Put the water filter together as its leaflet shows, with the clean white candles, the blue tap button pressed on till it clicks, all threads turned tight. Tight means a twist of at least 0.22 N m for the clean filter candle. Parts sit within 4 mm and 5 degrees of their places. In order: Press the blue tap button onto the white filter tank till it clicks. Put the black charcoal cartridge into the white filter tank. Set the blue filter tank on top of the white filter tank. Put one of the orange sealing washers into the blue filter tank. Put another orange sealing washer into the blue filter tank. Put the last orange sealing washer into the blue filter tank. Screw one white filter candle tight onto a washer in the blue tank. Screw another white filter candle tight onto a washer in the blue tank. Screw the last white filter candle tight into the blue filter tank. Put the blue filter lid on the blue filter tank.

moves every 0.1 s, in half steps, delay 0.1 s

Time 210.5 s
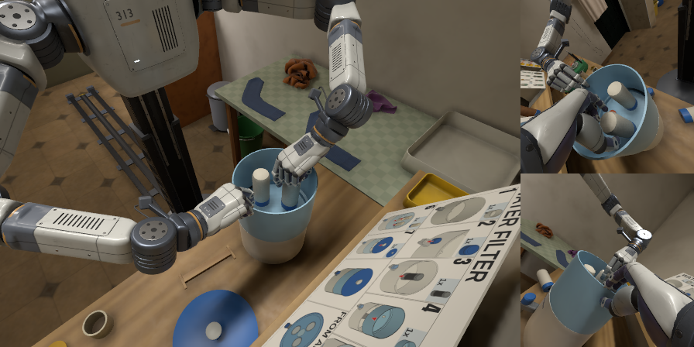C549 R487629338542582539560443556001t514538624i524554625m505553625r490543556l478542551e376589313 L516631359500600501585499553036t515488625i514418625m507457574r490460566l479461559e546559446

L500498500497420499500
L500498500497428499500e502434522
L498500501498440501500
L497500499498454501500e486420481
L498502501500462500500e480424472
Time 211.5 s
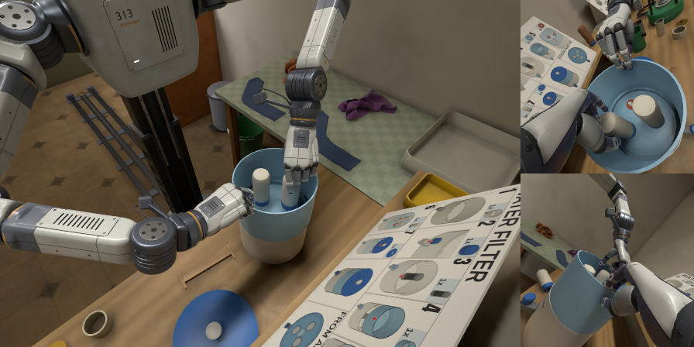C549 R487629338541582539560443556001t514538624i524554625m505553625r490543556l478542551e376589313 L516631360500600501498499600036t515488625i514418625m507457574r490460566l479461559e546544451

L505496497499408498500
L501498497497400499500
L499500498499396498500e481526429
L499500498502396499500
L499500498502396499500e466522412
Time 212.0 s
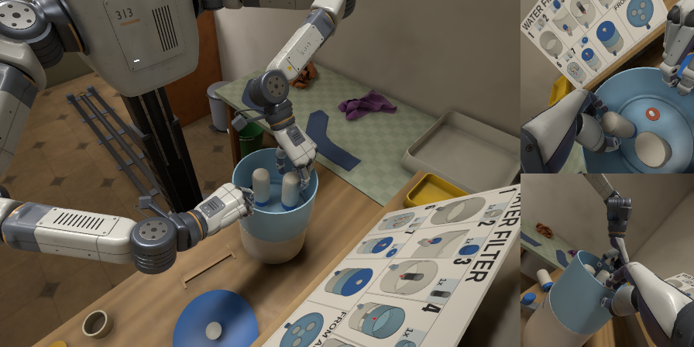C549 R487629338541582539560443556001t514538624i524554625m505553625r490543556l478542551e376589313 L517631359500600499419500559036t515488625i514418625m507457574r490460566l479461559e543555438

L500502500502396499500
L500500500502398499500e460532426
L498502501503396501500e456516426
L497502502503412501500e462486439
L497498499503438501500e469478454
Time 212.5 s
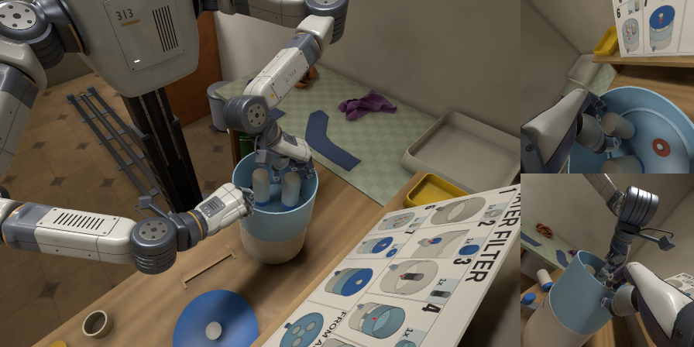C549 R487629338541582539560443556001t514538624i524554625m505553625r490543556l478542551e376589313 L517631359500600499404500471036t515488625i514418625m507457574r490460566l479461559e533559420

L500498500503462501500
L500500500500480500500
L498502501500490500500
hold
hold
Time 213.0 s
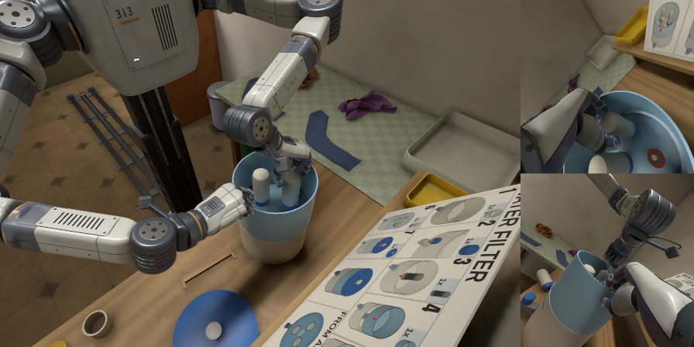C549 R487629338541582539560443556001t514538624i524554625m505553625r490543556l478542551e376588313 L516631359500600499412500452036t515488625i514418625m507457574r490460566l479461559e531559416

hold
Li501501500
L501504502t500496500i501505500
L504506502t500495500
L503506501i500505500
L500504500t500496500i500505500
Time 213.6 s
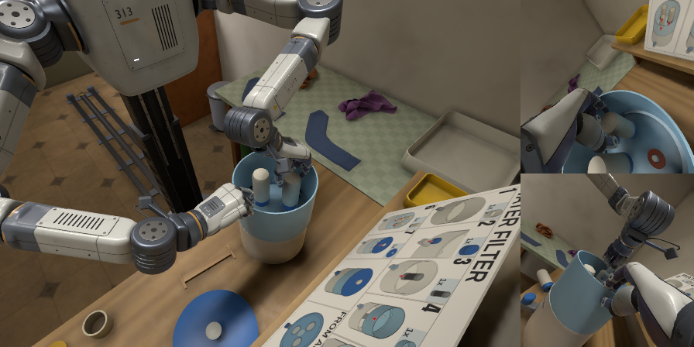C549 R487629338541582539560443556001t514538624i524554625m505553625r490543556l478542551e376588313 L517632360500600500412500452029t515484625i515423625m507457574r490460566l479461559e531559416

Rt501517493 Lt500496500i500505500
L500502500t500501500i500505500
Lt500495499i500505499r500500499
L500504500500502500500t500488498i501511498m500500497r500500497l500500498
L500504500500510500500t501481496i502516496
L500502500500522500500t501483497m500500497r500500497l500500497
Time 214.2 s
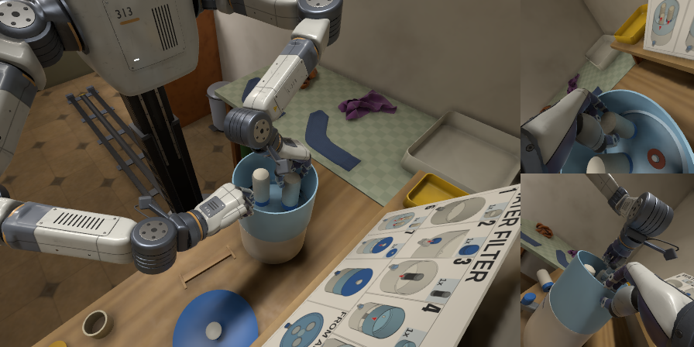C549 R487629338542582539560443556000t514538624i524554625m505553625r490543556l478542551e376588313 L517632360500600500411500455025t516482624i515427625m507457571r490460564l479460558e531559417

L500502500500542500500t501482496i502517496m500500497r500500497e513478513
L502502499500562500500t500482497m500500497r500500497l501499498
L502500499500582500500m500500497r500500497l501499498
L502502499500596500500e531466554
L500502500500602500500m500500497r500500497l500500498
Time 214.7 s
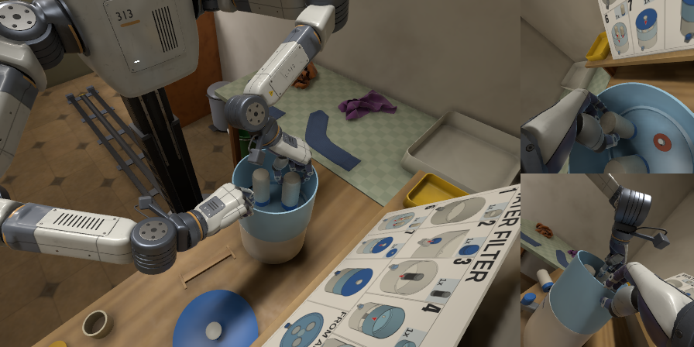C549 R487629338542582539560443556000t514538624i524554625m505553625r490543556l478542551e376589313 L517632359500600500401500517025t515482624i515427625m507457567r491460560l479459554e537552425

L499502498500602500500
L499502498500602500500m500500497r499499498l500500498e533478576
L500502500501602502500
L500502500501602502500e519474568
L499502498498596501500m500498499r500499499l500499499e509468549
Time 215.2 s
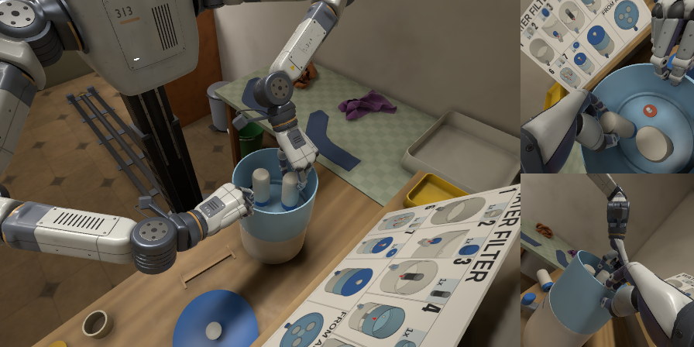C549 R487629338542582539560443556000t514538623i524554625m505553625r490543556l478542551e376589313 L517632359501600501458499591025t515481624i515427625m507457563r490459557l479459552e545545444

L499502498498574501500
L500502500499552503500
L500502500499540503500r500498499
L497502499500536500500e481452474
L498502501500536500500e468436456
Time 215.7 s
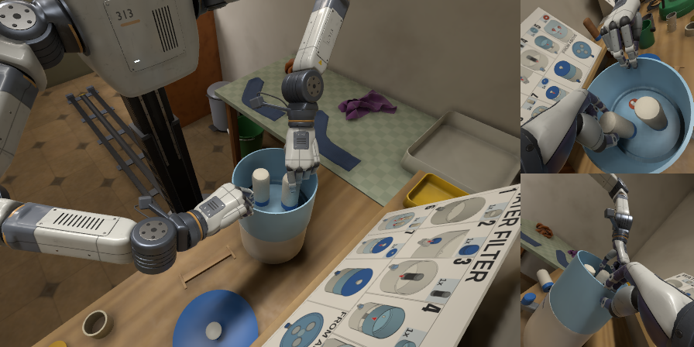C549 R487629338541582539560443556000t514538624i524554625m505553625r490543556l478542551e376589313 L516632359500600500509500600026t514481624i515427625m507455563r490457556l478458551e543535445

L500502500500532500500e473454465
L501502497500526500500e497496495
L501502497500524500500
L500502500500522500500
L500502500500522500500
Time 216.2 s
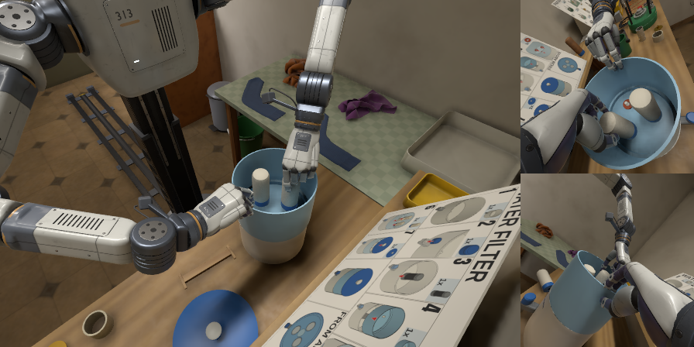C549 R487629338541582539560443556000t514538623i524553625m505553625r490543556l478542551e376589313 L516632359500600500533500594026t514482624i515427625m507455563r490457556l478458551e543536445

L500502500500522500500e520562528
L500502500501522502500
L500502500501522502500e512556519
L500502500500522500500
L500502500500528500500e505554508
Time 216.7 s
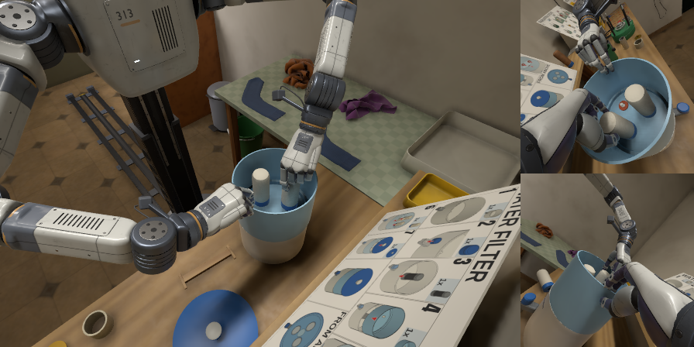C549 R487629338541582539560443556000t514538623i524553625m505553625r490543556l478542551e376589313 L516632359500600500552500585026t515482624i515427625m507455563r490457556l478458551e547550451

L499502498500554500500e501582502
L500502500500580500500
L501502502500594500500
L498502501500602500500
L498502501502604499500e466518412
